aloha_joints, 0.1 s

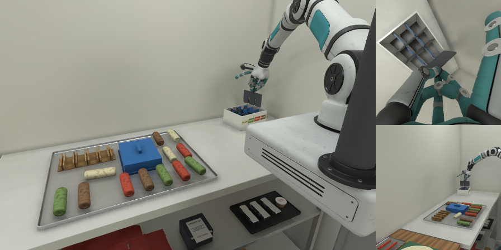R joints 27 55 63 14 43 47, 770 -314 1063, 38 -1 -92, 11 -99 5, 1, tips 0 -6 146, 111 -36 130, 6 8 147, -6 8 147, 20 6 93. Torso joints 809. Base. Camera -226 537 1375, 84 -38 -39, -41 -91 0
[0.472, 0.952, 1.098, 0.249, 0.751, 0.825, 0.01, 0.000, -0.006, 0.146, 0.111, -0.036, 0.130, 0.006, 0.008, 0.147, -0.006, 0.008, 0.147, 0.020, 0.006, 0.093, 0.809, 0.000, 0.000, 0.000]

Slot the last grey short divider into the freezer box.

[0.485, 0.972, 1.084, 0.297, 0.758, 0.778, 0.00, 0.000, 0.006, 0.139, 0.111, -0.037, 0.129, -0.004, -0.002, 0.139, 0.004, -0.002, 0.139, 0.020, 0.006, 0.093, 0.809, 0.000, 0.000, 0.000]
